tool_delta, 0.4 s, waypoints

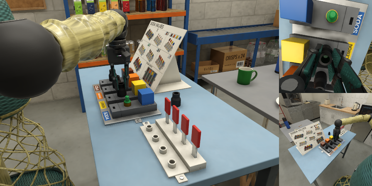R -85 315 778, 1 100 0, -98 1 -18, 25. Base. Camera 405, -1 42 91, 100 4 0

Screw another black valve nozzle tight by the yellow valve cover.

R501501499500500501515 B500500500
